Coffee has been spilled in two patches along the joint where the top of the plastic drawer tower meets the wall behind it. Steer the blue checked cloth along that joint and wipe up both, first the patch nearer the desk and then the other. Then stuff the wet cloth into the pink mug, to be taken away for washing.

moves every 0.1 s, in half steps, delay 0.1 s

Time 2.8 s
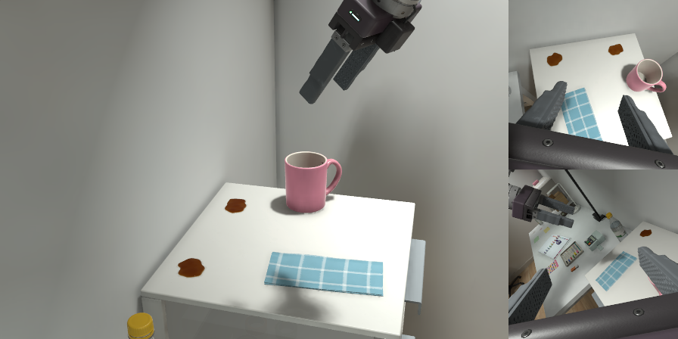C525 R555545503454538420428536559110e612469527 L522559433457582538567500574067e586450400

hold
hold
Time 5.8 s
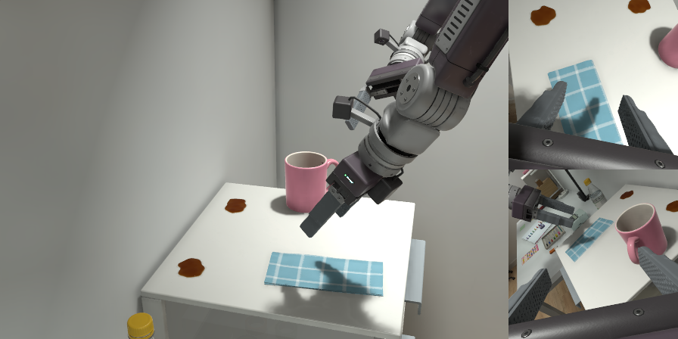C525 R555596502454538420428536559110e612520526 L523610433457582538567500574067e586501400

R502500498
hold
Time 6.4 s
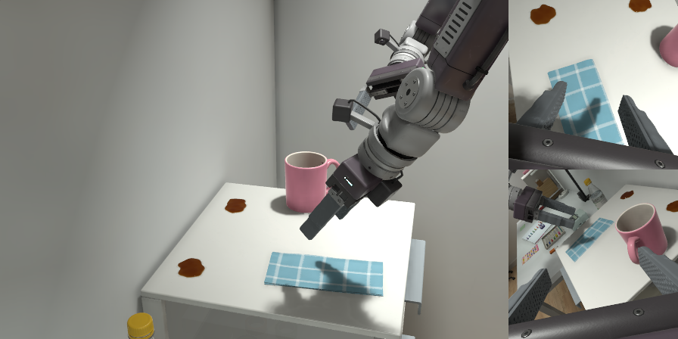C525 R555596502454538420428536559110e612520526 L522612433457582538567500574067e585502400

L498558500
L498562500
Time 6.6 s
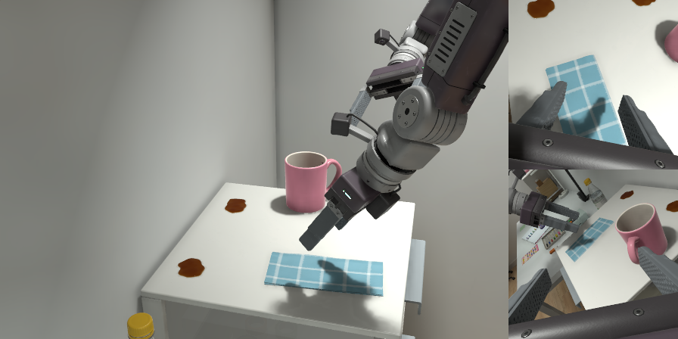C525 R555596502453538420428536559110e612520526 L522620434458582538567500574067e579506402

L500558498
L502544498
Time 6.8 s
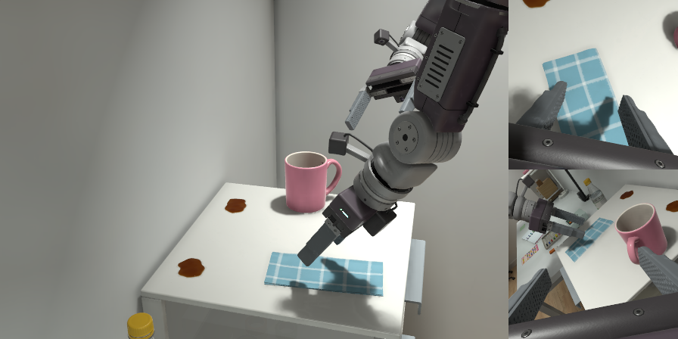C525 R555596502454538420428536559110e612520526 L522625434458582538567500574067e576509402

L502530498
L502520500
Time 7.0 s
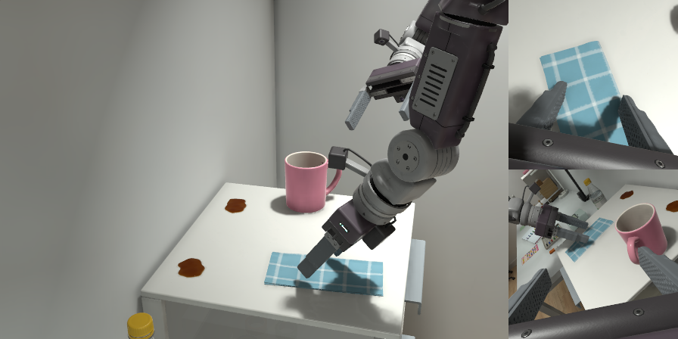C525 R555596502453538420428536559110e612520526 L522629434458582538567500574067e572512403

L502514500
L500506500
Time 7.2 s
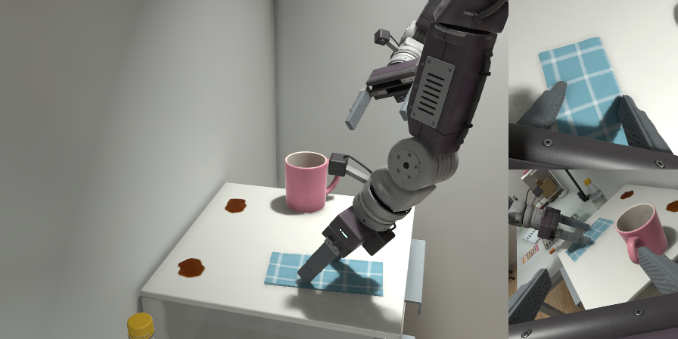C525 R555596502453538420428536559110e612520526 L522631434457582538567500574067e570514403

hold
L502504500502500500500
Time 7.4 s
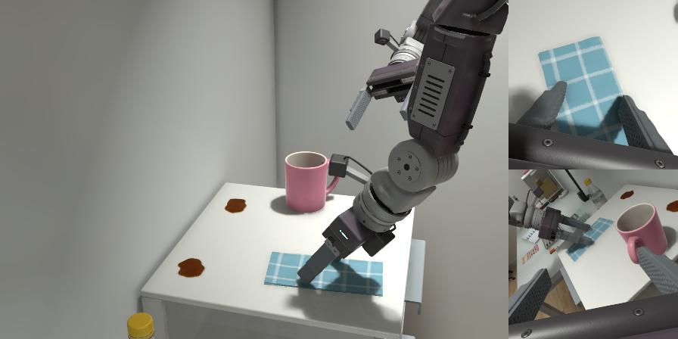C525 R555596502453538420428536559110e612520526 L522631434457582538567500574067e570515403

hold
hold
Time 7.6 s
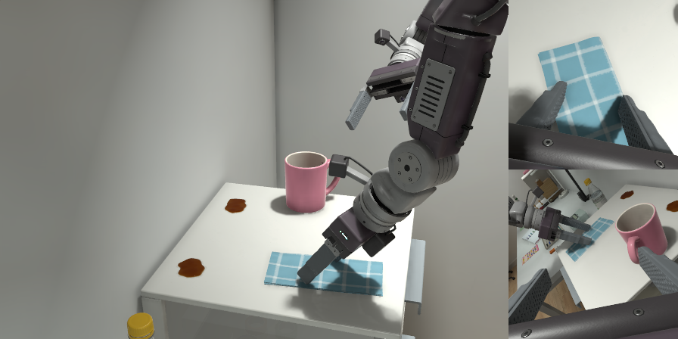C525 R555596502454538420428536559110e612520526 L522631434457582539567500574067e569515403

L502504498500500500490
L502504498500500498490
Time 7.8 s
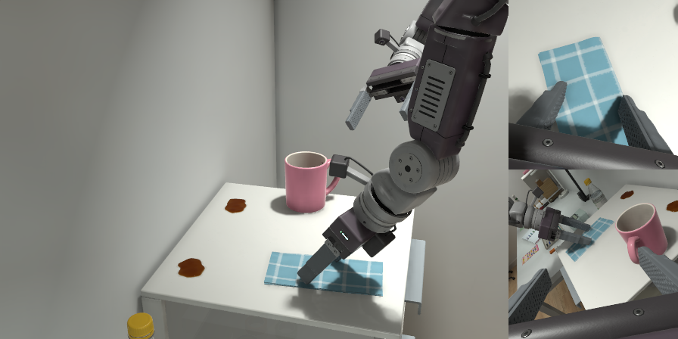C525 R555596502454538420428536559110e612520526 L522631434457581539567500574067e569515403

L501504496500500498490
L501504496500500498490
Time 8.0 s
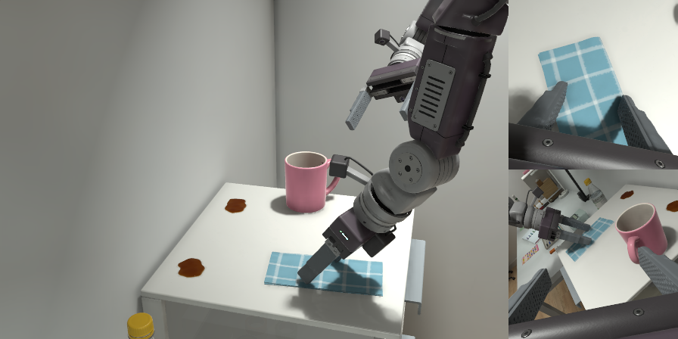C525 R555596502454538420428536559110e612520526 L521631434457582539567500574057e569515403

L503504497500500500490
L503504497500500500490
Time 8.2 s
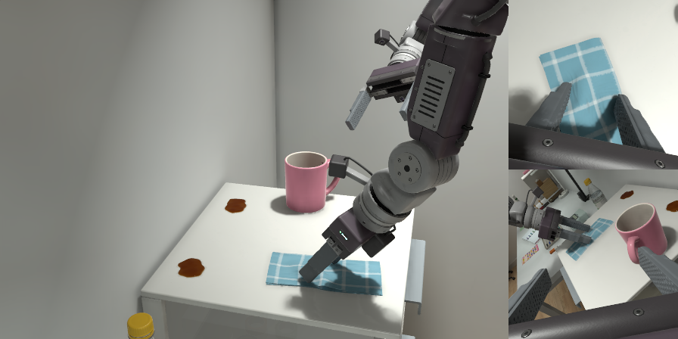C525 R555596502454538420428536559110e612520526 L521631433457582539567500574047e569515403

L503504497500500498490
L503504495500500498490
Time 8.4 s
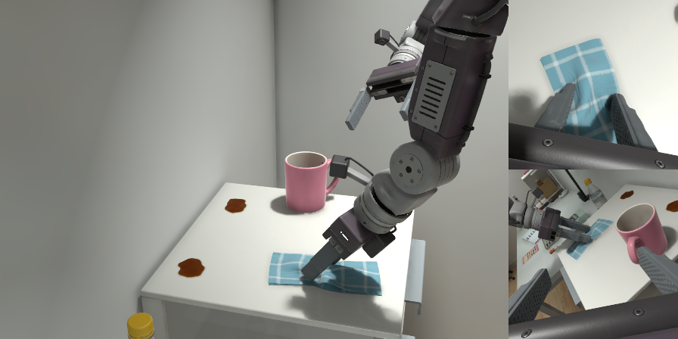C525 R555596502454538420428536559110e612520526 L521631433457581539567500574037e569515403

L503504497500500498490
L503504497500500498490
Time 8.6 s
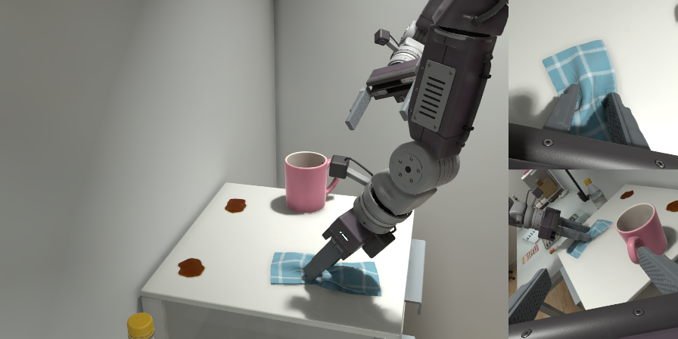C525 R555596502454538420428536559110e612520526 L521631433457581539567501574028e569515403

L503504497500500498496
hold
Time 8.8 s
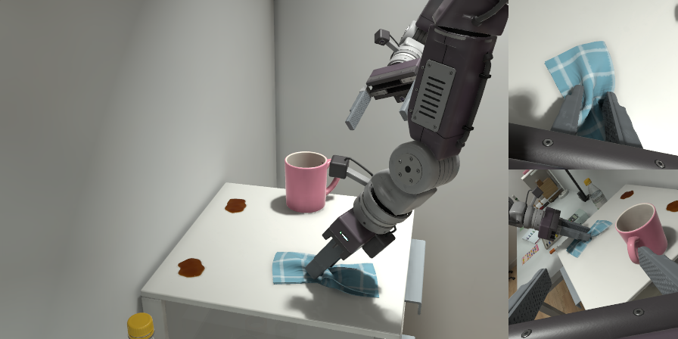C525 R555596502454538420428536559110e612520526 L521631433457582539567500574024e569515403

hold
L504504499500500498490
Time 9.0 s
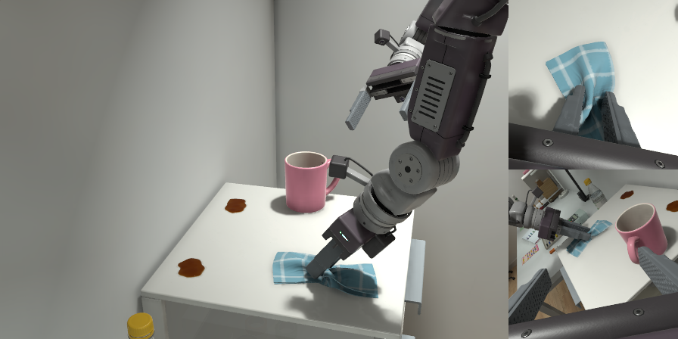C525 R555596502454538420428536559110e612520526 L521631433457582538567500574024e569515403

L503504497500500498490
L503504497502500500493
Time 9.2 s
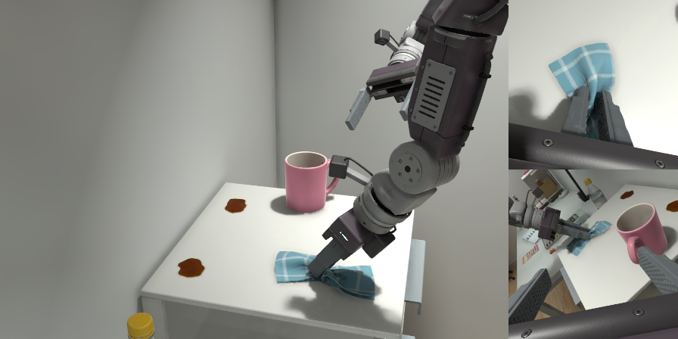C525 R555596502454538420428536559110e612520526 L521631433457582538567500574014e569515403

L503504497502500500493
L503504495500500498493
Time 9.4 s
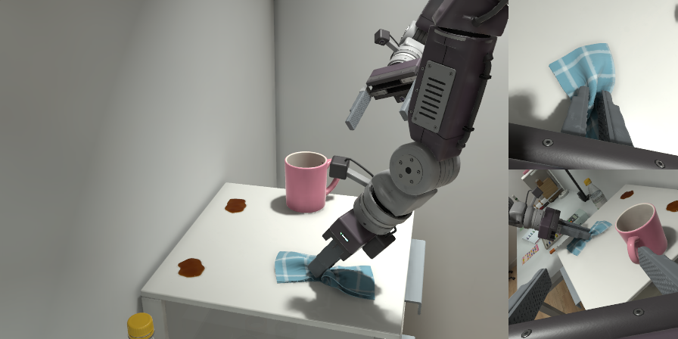C525 R555596502454538420428536559110e612520526 L521631433457581539567500574007e569515403

hold
hold
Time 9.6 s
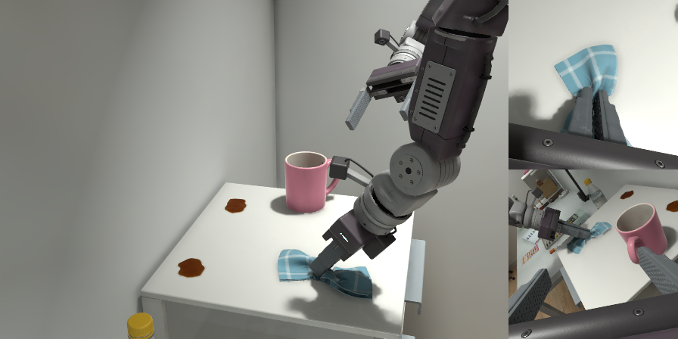C525 R555596502454538420428536559110e612520526 L521631433457581539567500574006e569515402

hold
hold
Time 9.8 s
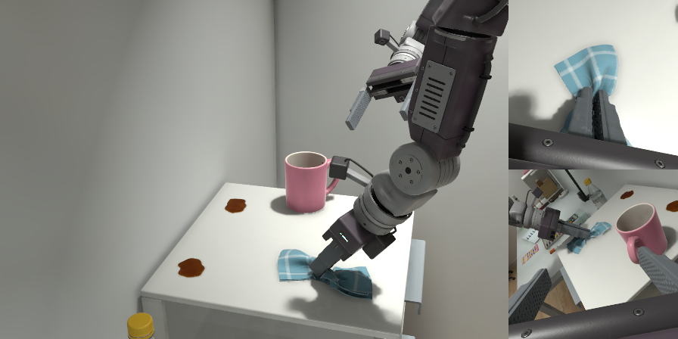C525 R555596502454538420428536559110e612520526 L521631433457581539567500574006e569515402

L503488495500500498497
L504470491
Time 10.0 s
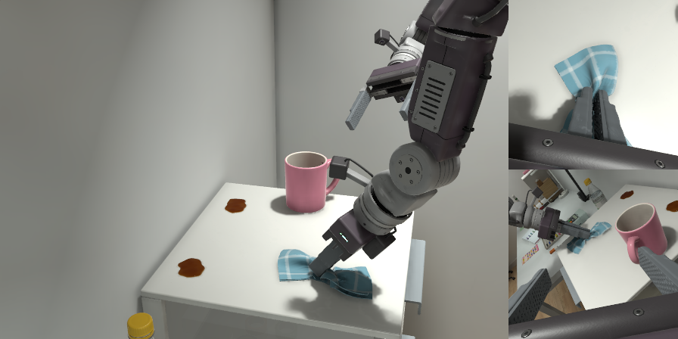C525 R555596502454538420428536559110e612520526 L522631433457582539567500574005e569515402

L502446489
L498428490500498500500
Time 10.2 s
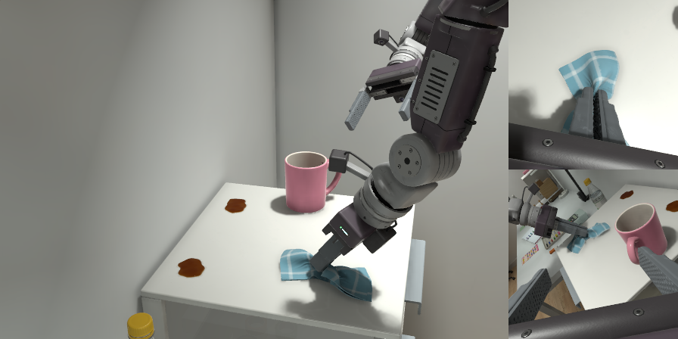C525 R555596502454538420428536559110e612520526 L521625431457582539567500574005e574510401

L473424489500496502500
L445432490502496502504
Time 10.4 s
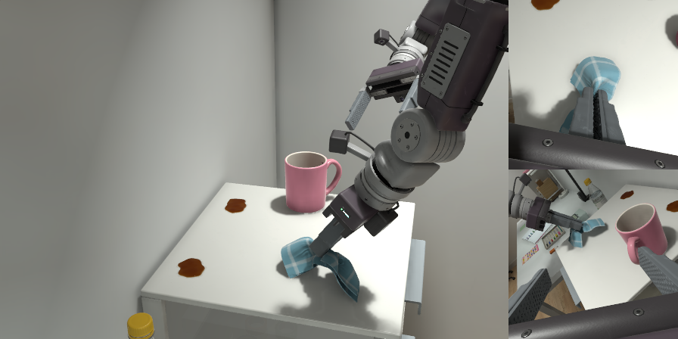C525 R555596502454538420428536559110e612520526 L519617430456581538566500575005e579506399

L416458492503494503500
L401482495503492505500
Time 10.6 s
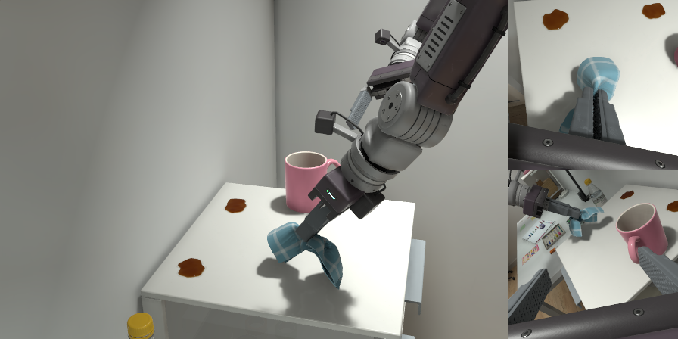C525 R555596502453538420428536559110e612520526 L511612430455581538565500576005e579506398

L395494498503490505500
L394496501503490505500
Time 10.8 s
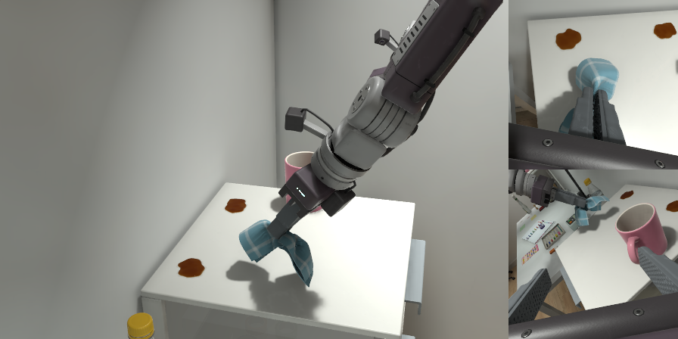C525 R555596502453538420428536559110e612520526 L499612429453580538562500578005e574510398

L394494501503492505500
L396496500503492505500
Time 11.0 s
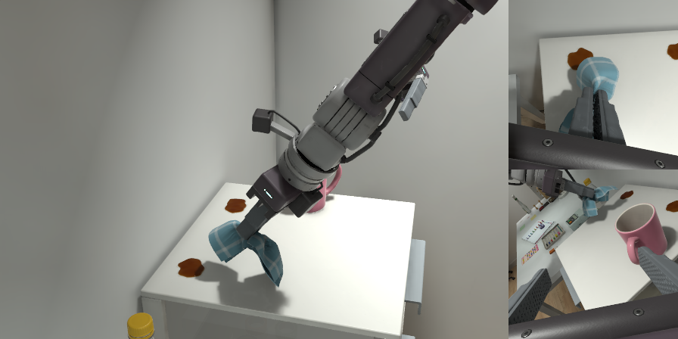C525 R555596502453538420428536559110e612520526 L491612430451579537560500580005e571512399

L398508500503490505500
L406522502503492505500
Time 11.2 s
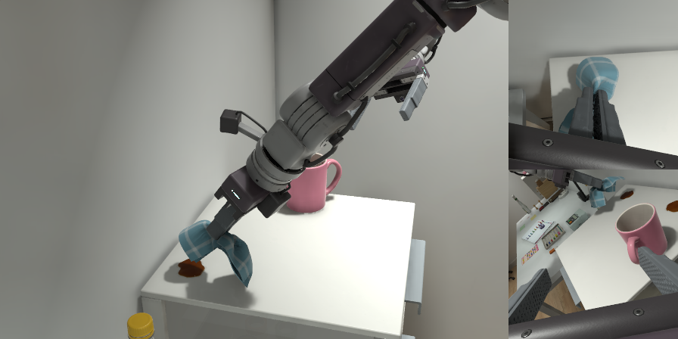C525 R555596502453538420428536559110e612520526 L480612430449578536558500581005e566518399

L431548503503494505500
L460568505
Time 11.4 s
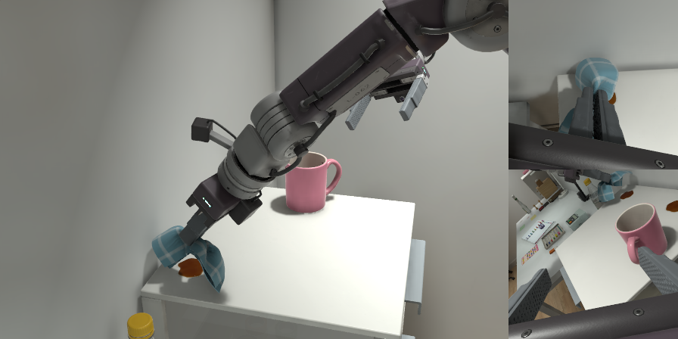C525 R555596502453538420428536559110e612520526 L470615430447577536556500583005e561526399

L480566504
L493554504
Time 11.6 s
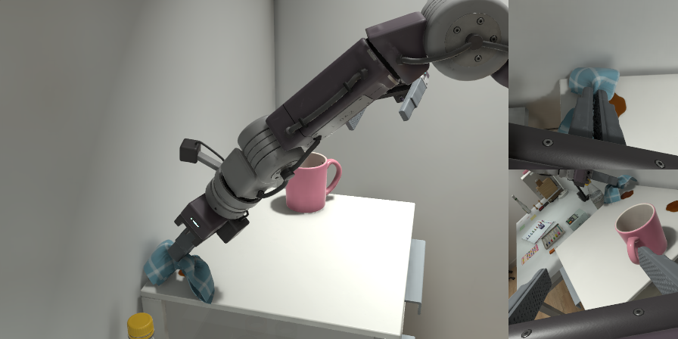C525 R555596502453538420428536559110e612520526 L466623430446577536555500583005e557533400

L500540502
L502526502
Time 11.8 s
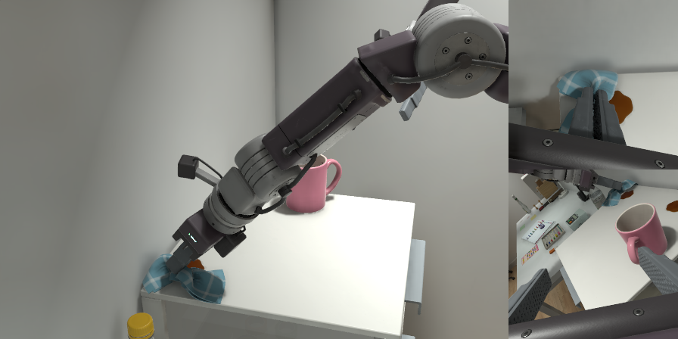C525 R555596502453538420428536559110e612520526 L466628431446576536555500583005e555538400

L504514499
hold
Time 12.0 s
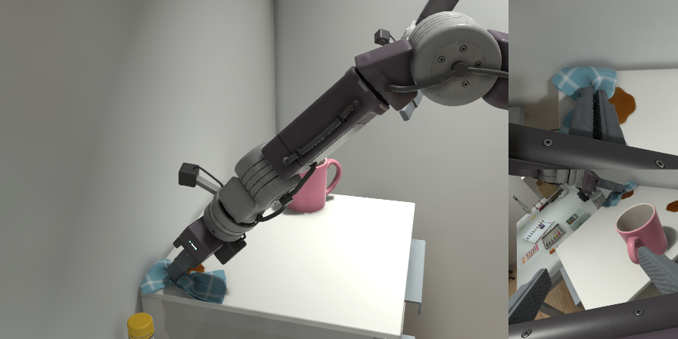C525 R555596502453538420428536559110e612520526 L465630431446576536555500583005e554540400

hold
hold
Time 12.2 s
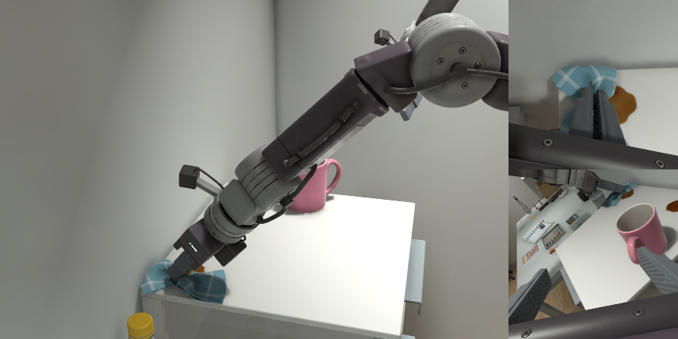C525 R555596502454538420428536559110e612520526 L466631431446576536555500583005e554541400

hold
hold
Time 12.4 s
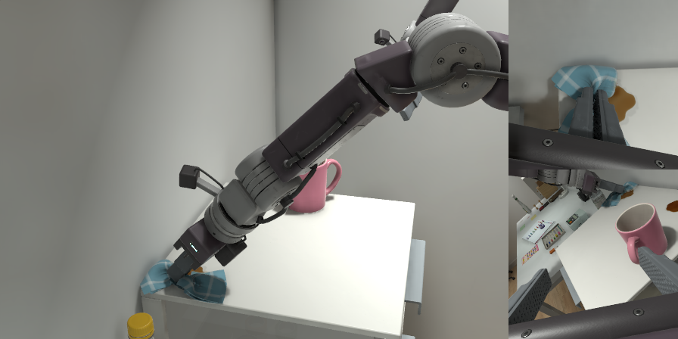C525 R555596502454538420428536559110e612520526 L466631431446576536555500583005e554541400

L502498502
hold
